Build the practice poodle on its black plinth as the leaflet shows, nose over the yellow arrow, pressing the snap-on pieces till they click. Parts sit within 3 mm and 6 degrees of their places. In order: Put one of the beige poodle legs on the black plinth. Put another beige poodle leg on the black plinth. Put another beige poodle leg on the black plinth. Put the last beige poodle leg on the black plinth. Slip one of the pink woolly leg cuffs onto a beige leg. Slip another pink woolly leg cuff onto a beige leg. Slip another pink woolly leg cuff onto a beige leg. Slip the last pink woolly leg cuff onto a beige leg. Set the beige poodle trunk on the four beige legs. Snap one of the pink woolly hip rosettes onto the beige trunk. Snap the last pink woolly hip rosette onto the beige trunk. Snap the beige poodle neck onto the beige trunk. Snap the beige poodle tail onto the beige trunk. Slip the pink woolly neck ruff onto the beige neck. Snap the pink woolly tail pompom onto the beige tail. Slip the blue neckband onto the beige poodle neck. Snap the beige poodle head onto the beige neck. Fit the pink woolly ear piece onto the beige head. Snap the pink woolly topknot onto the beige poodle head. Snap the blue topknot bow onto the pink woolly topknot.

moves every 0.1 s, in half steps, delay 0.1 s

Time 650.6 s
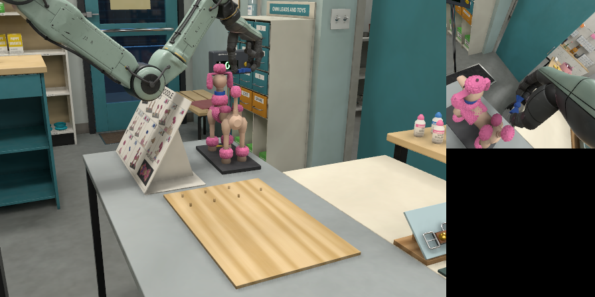C518 R520555627499600500583500556048t519522649i531588650m508589650r486551568e449558572

R435462574498524501500
R443478563498518501500
R460502542500512500500
R481520522500508500500
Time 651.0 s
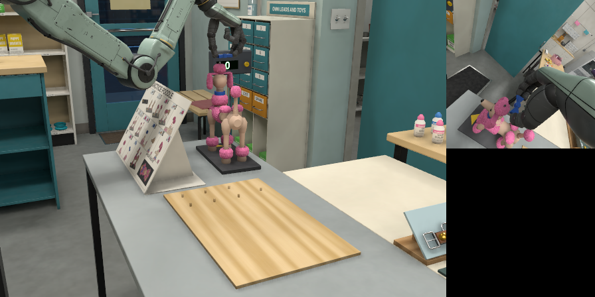C518 R506546643499600500592500539048t519522649i531588650m508589650r486551568e441554586

R494518507
hold
R500502500
hold
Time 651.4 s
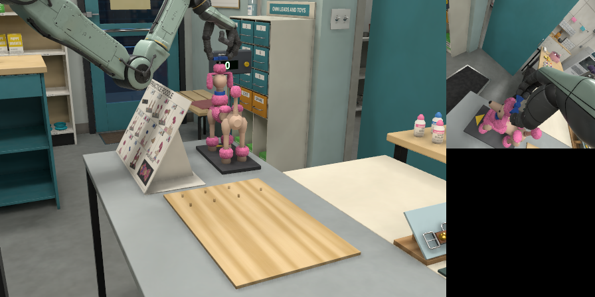C518 R503549646499600500593500536048t519522649i531588650m508589650r486551568e438555588

hold
R500502500502500499500
R499506498504500500500
R499510498
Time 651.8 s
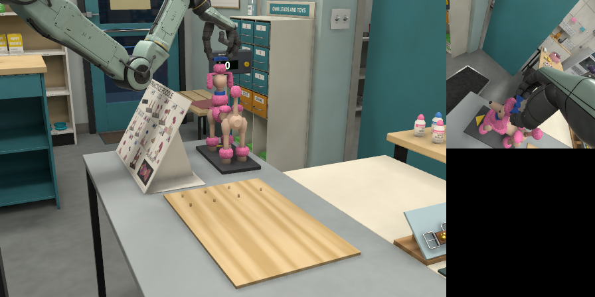C518 R503550646500600501593500536048t519522649i531588650m508589650r486551568e438555588

R502514499
R500510500
hold
hold
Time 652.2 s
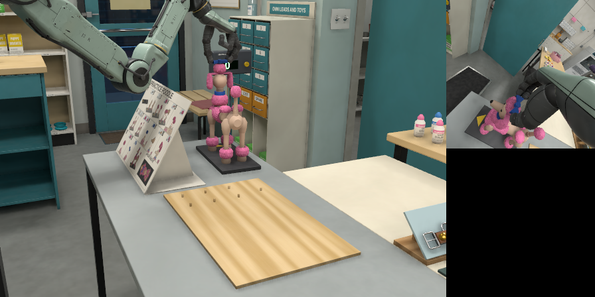C518 R503552646499600502593500536048t519522649i531588650m508589650r486551568e437557586

R500506500
R500510500t502517497i499491498m499493498
R500512500t503525494i498487497m499489496
R500518500t503526494
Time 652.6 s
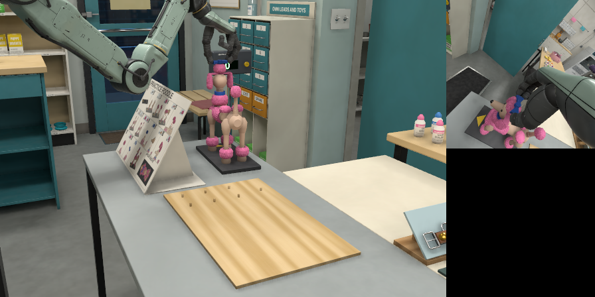C518 R503552646500600503593499536047t519523649i531588650m508589649r486551568e437558586

R500520500t503527494i499485497m500488497r500501499
R502522499t502526494
R502524499
R500520500
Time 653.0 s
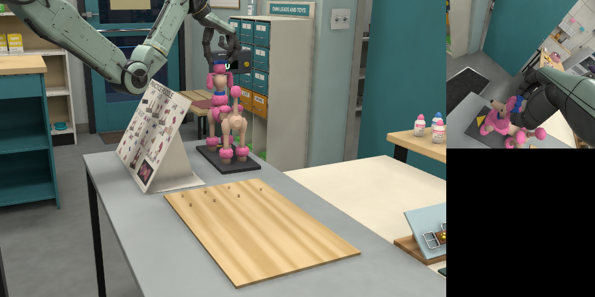C518 R503553646500600503593499536046t520523648i531588650m508588649r486552567e437558585

R501510502
R501500502
R500498500
hold
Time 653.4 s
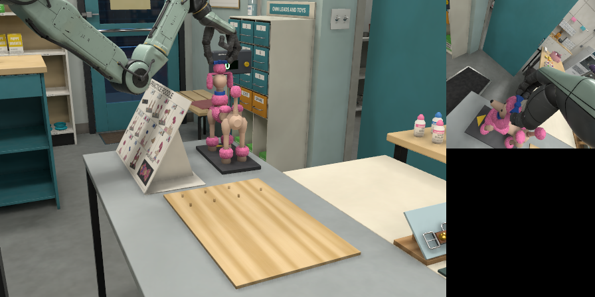C518 R503553646499600502593500536046t520523648i531588650m508588649r486552567e437558586

hold
R500498500t501513498i499493499m500494499
Rt500499500i500499500m500499500
Ri500501500m500501500
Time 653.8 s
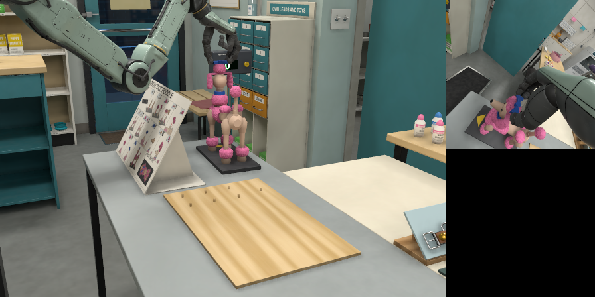C518 R503553646499600502593500536047t520523648i531589650m508589649r486552567e437558586

R500498500
Rt500501500i500501500m500501500
Rt500499500i500501500m500501500
Rt500496500i500505500m500505500r500500501
R500488500t500492500i500508500m500508500r500498505
R500470500t500494500i499507500m500506500r500499506
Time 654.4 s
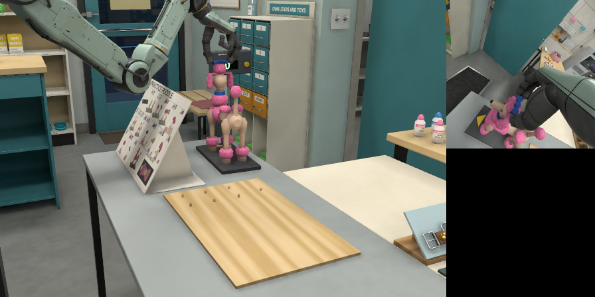C518 R503552646499600502593500536055t520519649i532593650m508593650r486552568e437558586

R508456490t500497500i499503500r500499506
R523448472r500499506
R540454453r500499505
R557472437r500498505
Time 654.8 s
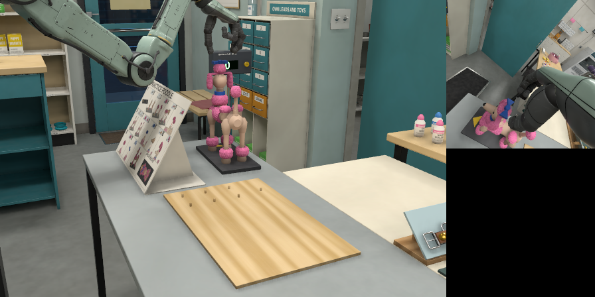C518 R507542642500600502593499536064t519514649i531597650m509598650r486550576e441553587

R562486433
R558488434
R548490445
R534494463
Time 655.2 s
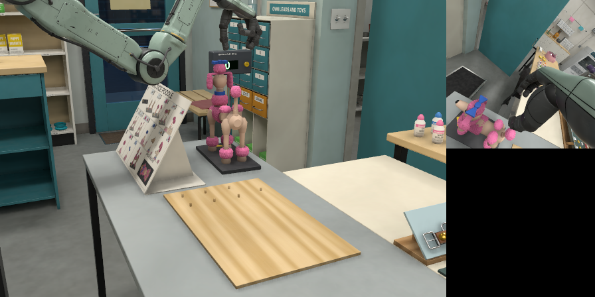C518 R520539628499600502593500536064t519514649i531597650m509598650r486548580e451550580

R519498478
R508498490
hold
hold
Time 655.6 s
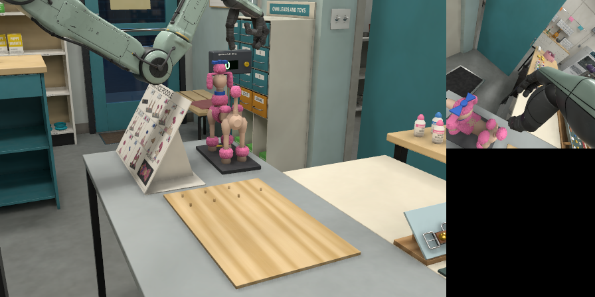C518 R523538623499600502593500536064t519514649i531597650m509598650r486548580e454549577

hold
hold
hold
hold
